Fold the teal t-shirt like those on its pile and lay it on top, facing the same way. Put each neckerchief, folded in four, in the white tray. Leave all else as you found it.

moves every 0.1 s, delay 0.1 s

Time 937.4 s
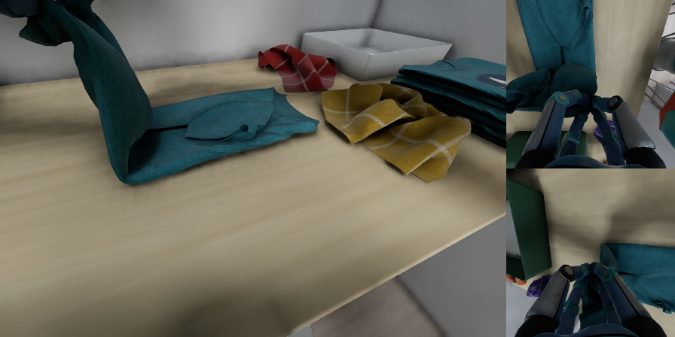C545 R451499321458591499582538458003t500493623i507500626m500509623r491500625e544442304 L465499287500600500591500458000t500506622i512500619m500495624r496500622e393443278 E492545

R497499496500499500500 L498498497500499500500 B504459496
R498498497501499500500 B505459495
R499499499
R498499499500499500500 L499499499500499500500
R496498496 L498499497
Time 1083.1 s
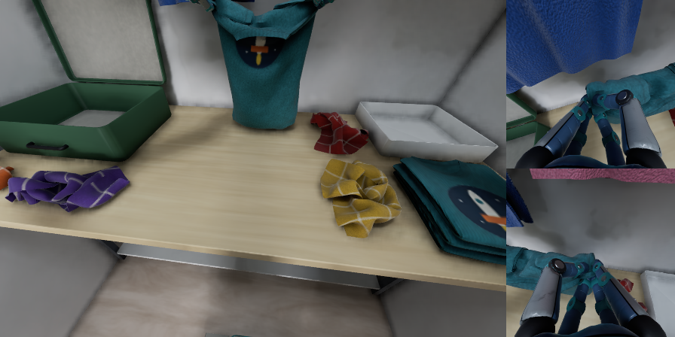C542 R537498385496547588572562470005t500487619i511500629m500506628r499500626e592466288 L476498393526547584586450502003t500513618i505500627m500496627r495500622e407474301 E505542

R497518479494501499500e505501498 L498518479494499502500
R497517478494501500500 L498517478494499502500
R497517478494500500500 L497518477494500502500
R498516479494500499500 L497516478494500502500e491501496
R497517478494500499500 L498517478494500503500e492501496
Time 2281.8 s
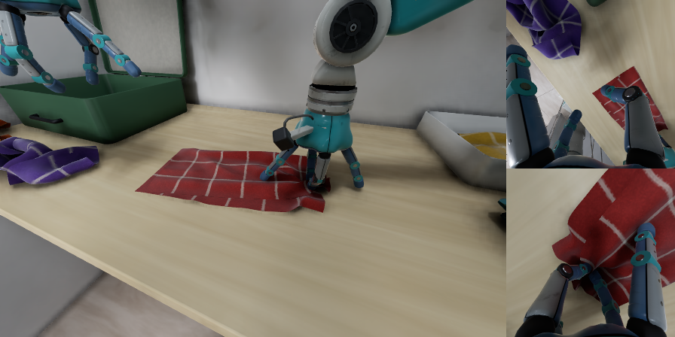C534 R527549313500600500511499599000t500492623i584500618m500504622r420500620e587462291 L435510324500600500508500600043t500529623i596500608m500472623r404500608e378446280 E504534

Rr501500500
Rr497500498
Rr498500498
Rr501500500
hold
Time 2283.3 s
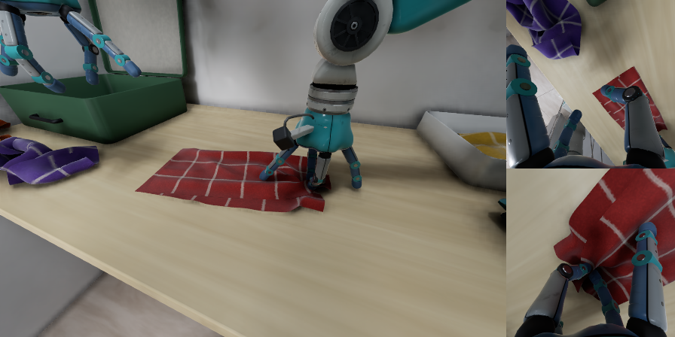C534 R527549313500600500511500599000t500492623i585500618m500504622r424500622e587461291 L435510324500600500508500600043t500529623i596500608m500472623r404500608e378446280 E504534

R498487497
R498488497499500500500
R499491497
R499494498
hold
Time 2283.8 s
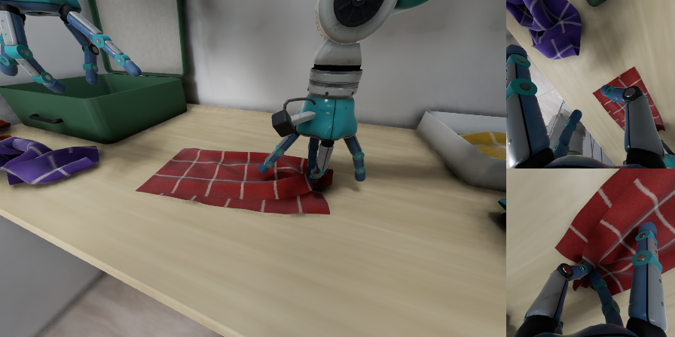C534 R526544312500600499511500599000t500492623i585500618m500504622r424500622e588458291 L435510324500600500508500600043t500529623i596500608m500472623r404500608e378446280 E504534

hold
hold
hold
hold
Rt500526479
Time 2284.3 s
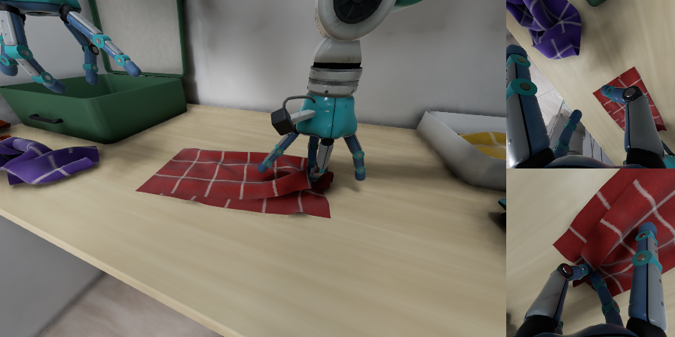C534 R525543311500600499511501599000t500492623i585500618m500504622r424500622e588458291 L435510324500600500508500600043t500529623i596500608m500472623r404500608e378446280 E504534

Rm500466467
Rm500467468
hold
hold
hold
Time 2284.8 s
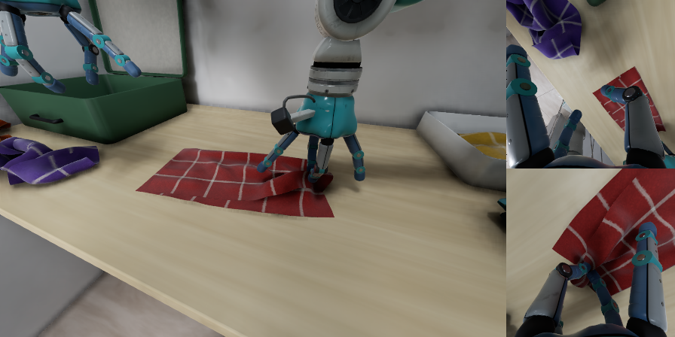C534 R526543311500600499511501599000t500491623i585500618m500501621r424500622e588458291 L435510324500600500508500600043t500529623i596500608m500472623r404500608e378446280 E504534

R499500499
R497501497
R495503495
R495504494
R496503495
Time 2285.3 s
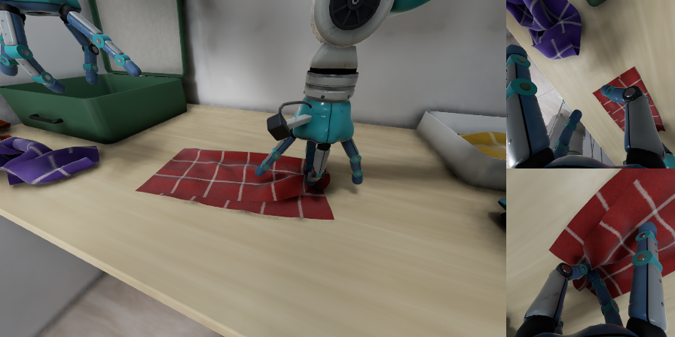C534 R524545310500600499511501599000t500492623i585500618m500501621r424500622e587459291 L435510324500600500508500600043t500529623i596500608m500472623r404500608e378446280 E504534

R497501496
R498500498
hold
hold
hold
R499500497t500525481i501500499m500471472r498500499
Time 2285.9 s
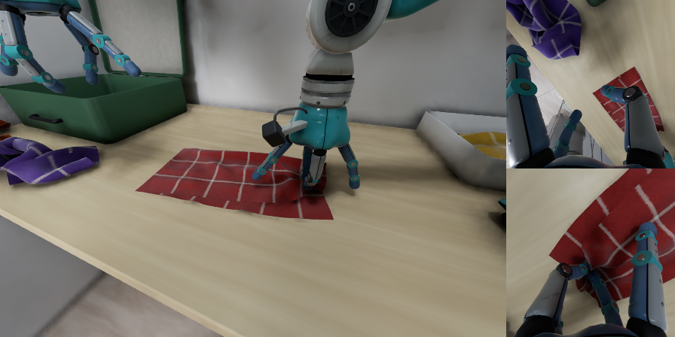C534 R523546309500600499511500599000t500492623i585500618m500501621r424500622e585460292 L435510324500600500508500600043t500529623i596500608m500472623r404500608e378446280 E504534

R499500496t500515491i504500497m500484487r490500495
R500500495t500499499i505500496m500506500r485500491
R500500495t500497500i510500492m500510502r486500491
R500501495t500487501m500519502r490500493
R499501495t500493501i507500495m500511502r492500493
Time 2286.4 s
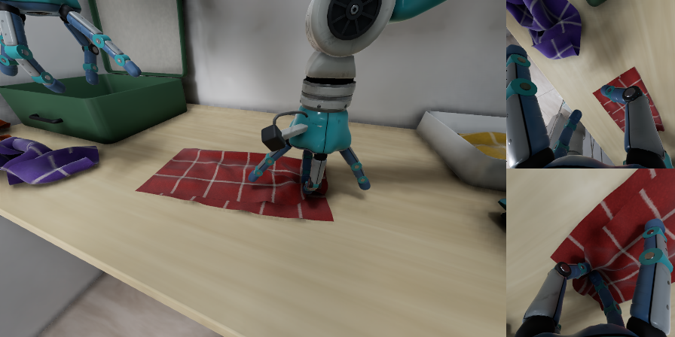C534 R523547307500600499511500599005t500490622i592500612m500508622r410500614e585460292 L435510324500600500508500600043t500529623i596500608m500472623r404500608e378446280 E504534

R499500496t500490501m500513501
R500499496t500497500m500504500
R500499495t500490500m500511500r497500497
R500499495t500497500m500503500
R499499495t500490500m500510500r497500497
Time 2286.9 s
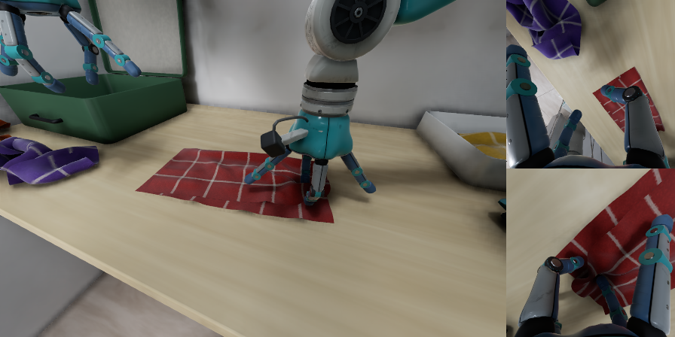C534 R523547305500600499511500599034t500476623i595500610m500524623r407500611e585460292 L435510324500600500508500600043t500529623i596500608m500472623r404500608e378446280 E504534

R499498496t500493500i502500498
R499498496
R500499496
R500499497
hold
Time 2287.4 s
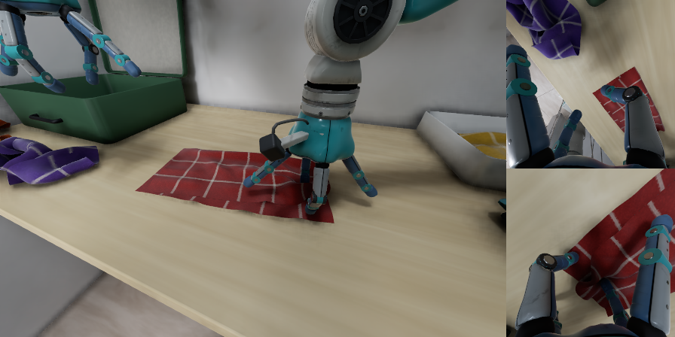C534 R522547304500600499511500599050t500468623i595500610m500531623r408500612e585460292 L435510324500600500508500600043t500529623i596500608m500472623r404500608e378446280 E504534

hold
R500492499t500499500m500501500
R500485499500502500500t500497500m500503500
R499480500500504500500
R498478501500505500500
R496482502500509500500
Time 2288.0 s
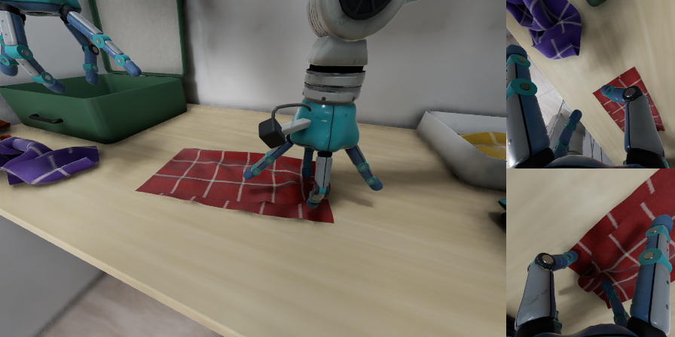C534 R522542304500600499514501599054t500466623i595500610m500534623r408500612e586457291 L435510324500600500508500600043t500529623i596500608m500472623r404500608e378446280 E504534

R494485503500514500500e494491500
R492488504500516500500e493490500
R491489506501517500500
R489491507500517500500
R488492509500516500500
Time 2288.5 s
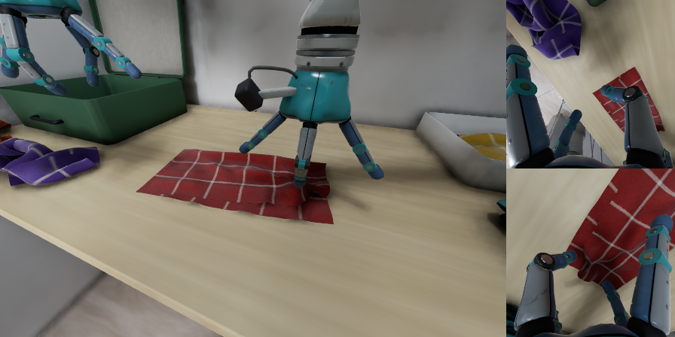C534 R519536306500600500538500592056t500465623i595500610m500535623r408500612e583452291 L435510324500600500508500600043t500529623i596500608m500472623r404500608e378446280 E504534

R488494509500516500500
R488494508500516500500
R488496508500516500500
R488497507501517500500
R488498507501517500500
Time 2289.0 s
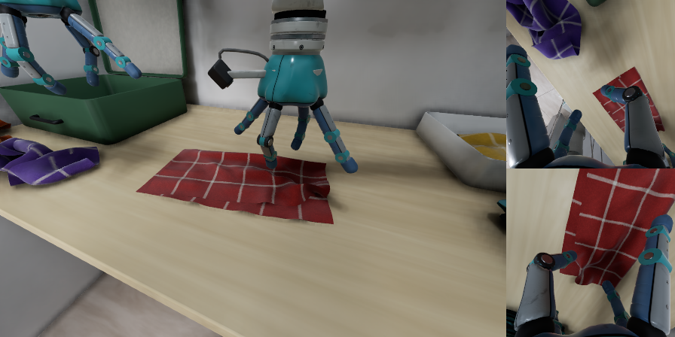C534 R512533311500600499565501576056t500465623i595500610m500535623r408500612e577452292 L435510324500600500508500600043t500529623i596500608m500472623r404500608e378446280 E504534

R489498506500516500500
R489499506500516500500
R489499506500516500500
R489500507501516500500
R489500507501516500500
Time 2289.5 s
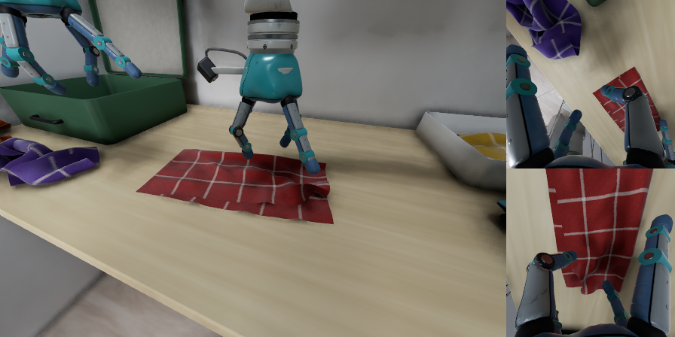C534 R506533315500600499586500552056t500465623i595500610m500535623r408500612e570453293 L435510324500600500508500600043t500529623i596500608m500472623r404500608e378446280 E504534

R489500506500516500500
R488500506500517501500
R488501506500517501500
R489502506500516500500
R489503505500514500500
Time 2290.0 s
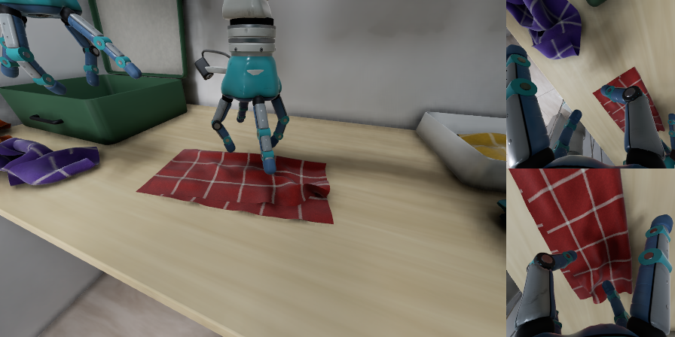C534 R500534319500600499598500522056t500465623i595500610m500535623r408500612e563455293 L435510324500600500508500600043t500529623i596500608m500472623r404500608e378446280 E504534

R490503505501513500500
R493502504501510500500
R495501502500507500500
R497500500500504500500
R499499499
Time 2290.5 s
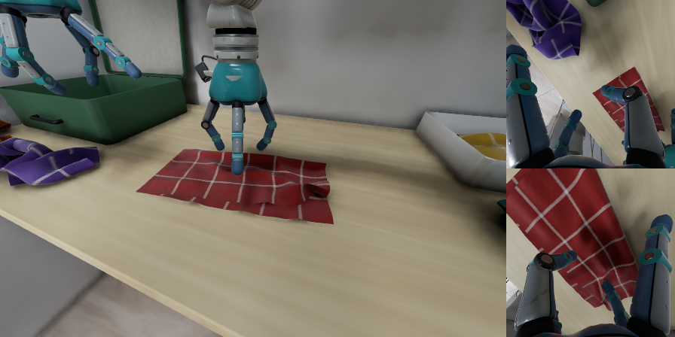C534 R495536322500600499600500501056t500465623i595500610m500535623r408500612e557458292 L435510324500600500508500600043t500529623i596500608m500472623r404500608e378446280 E504534

hold
hold
R500502498500502500500
R500506497500504500500
R500510495500506500500
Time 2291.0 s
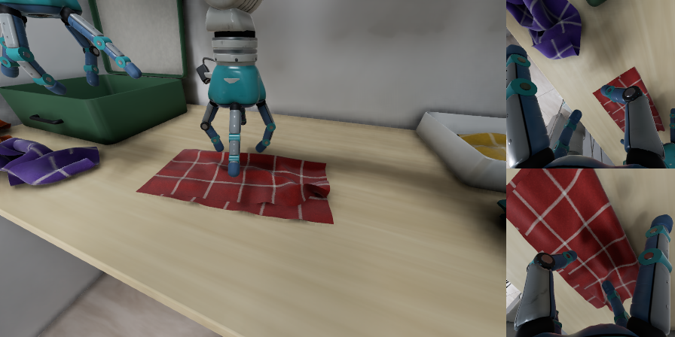C534 R495537322500600499600500497056t500465623i595500610m500535623r408500612e557458292 L435510324500600500508500600043t500529623i596500608m500472623r404500608e378446280 E504534

R500513494500508500500
R500516494500508500500
R500517496500507500500
R500517497500505500500
R500515498501503500500
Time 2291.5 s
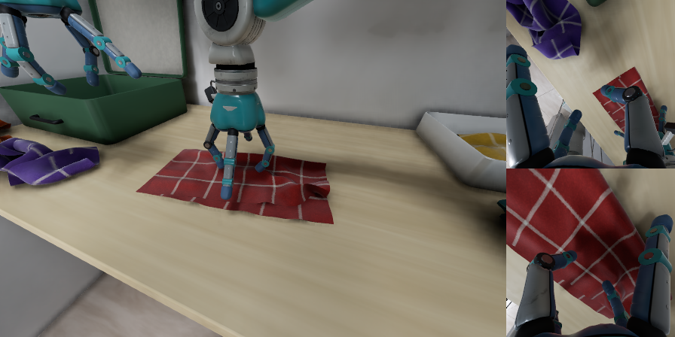C534 R495546319500600499599500484056t500465623i595500610m500535623r408500612e556462293 L435510324500600500508500600043t500529623i596500608m500472623r404500608e378446280 E504534

R500511499
R500508499
R500504499
hold
hold
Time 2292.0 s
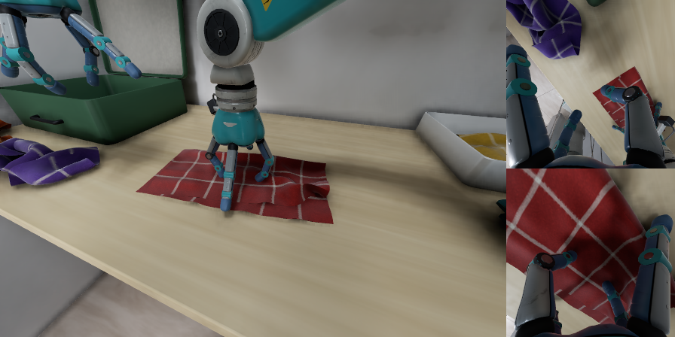C534 R495550319500600500598500482056t500466623i595500610m500535623r408500612e555465293 L435510324500600500508500600043t500529623i596500608m500472623r404500608e378446280 E504534

Rt500505500i501500499m500496501
hold
Rt500505500
Rt500505500m500495500
Rt500505500m500495500
Rt500505500m500495500
Rt500505500m500495500
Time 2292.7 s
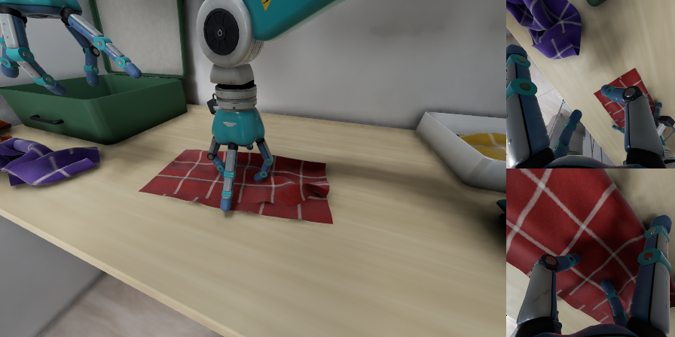C534 R495550319500600500598500482047t500472623i594500610m500532623r408500612e555465293 L435510324500600500508500600043t500529623i596500608m500472623r404500608e378446280 E504534

Rt500505500
Rt500505500m500496500
R501502499t500505500m500496500
Rt500505500m500496500
Rt500505500m500496500
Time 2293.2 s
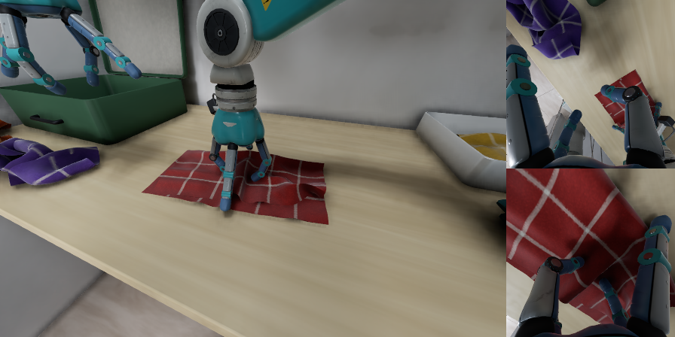C534 R495550319500600500598500482035t500479623i594500610m500527623r408500612e555465293 L435510324500600500508500600043t500529623i596500608m500472623r404500608e378446280 E504534

Rt500504500m500496500
Rt500504500
Rt500504501m500497501
Rt500504501m500497501
Rt500504501m500496501
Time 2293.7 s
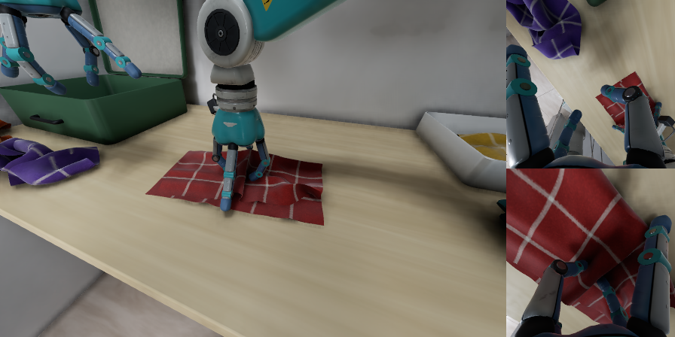C534 R495550319500600500598500482023t500486623i594500610m500523623r408500612e555465293 L435510324500600500508500600043t500529623i596500608m500472623r404500608e378446280 E504534

Rt500505500m500495500
Rt500505500m500495500
Rt500506500m500495500
Rt500501500m500495500
Rt500499500m500495500
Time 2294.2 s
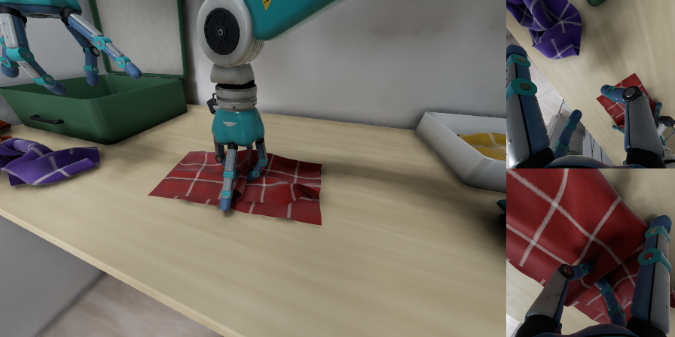C534 R494550319500600500598500482011t500493624i594500610m500518623r408500612e555465293 L435510324500600500508500600043t500529623i596500608m500472623r404500608e378446280 E504534

Rm500494500
hold
Rt500507497m500492496
Rt500518489i499500500m500477485r499500499
Rt500526480i497500503m500467472r501500501
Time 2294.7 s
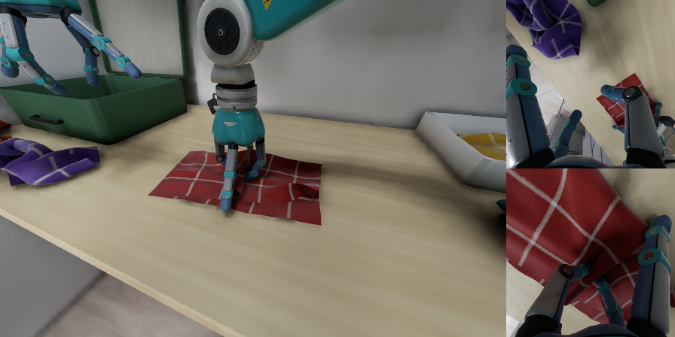C534 R495550319500600500598500482005t500494623i594500610m500512623r408500612e555465293 L435510324500600500508500600043t500529623i596500608m500472623r404500608e378446280 E504534

Rt500524480i495500504m500468472r504500503
Ri495500504r504500503
Rt500523481i495500503m500469473r504500503
Ri496500503r505500503
Ri496500502
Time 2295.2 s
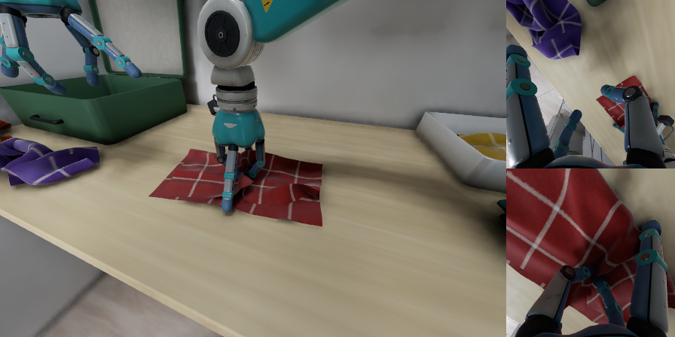C534 R495550319500600500598500482000t500497621i587500616m500509621r413500616e555465293 L435510324500600500508500600043t500529623i596500608m500472623r404500608e378446280 E504534

Ri496500503
Ri497500502r504500502
Ri497500502r505500503
Ri501500500r505500503
Rr504500502
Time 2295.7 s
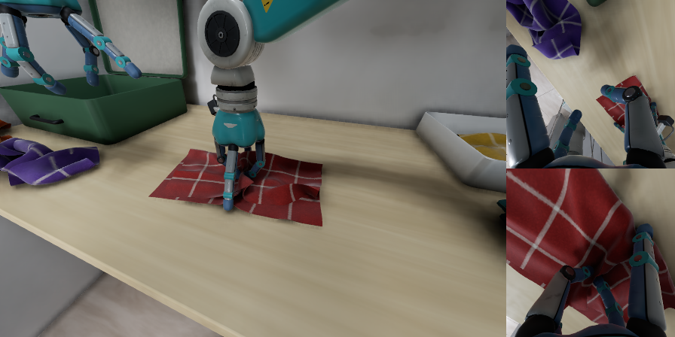C534 R495550319500600500598500482000t500497621i581500620m500509620r419500620e555465293 L435510324500600500508500600043t500529623i596500608m500472623r404500608e378446280 E504534

Rr502500501
Ri501500499
Ri498500501r501500500
hold
Ri497500502r502500500
Ri497500502r502500501
Ri498500501
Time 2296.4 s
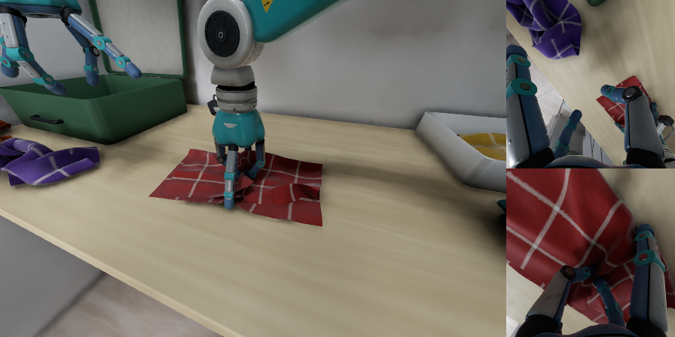C534 R495550319500600500598500482000t500497621i582500619m500509620r424500621e555465293 L435510324500600500508500600043t500529623i596500608m500472623r404500608e378446280 E504534

Ri499500500
hold
Ri499500500
Ri497500501
hold
Ri497500501
Ri498500501
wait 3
R500497499
R500493499
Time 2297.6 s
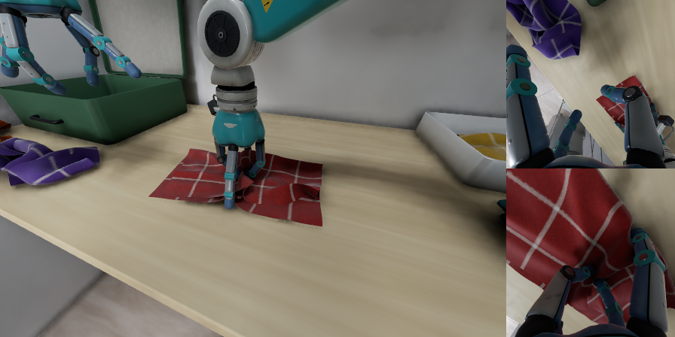C534 R495550319500600500598500482000t500497621i576500622m500509621r425500622e555465293 L435510324500600500508500600043t500529623i596500608m500472623r404500608e378446280 E504534

R500488499
R500484499e500488500
R501483499
R500480500
R500480499
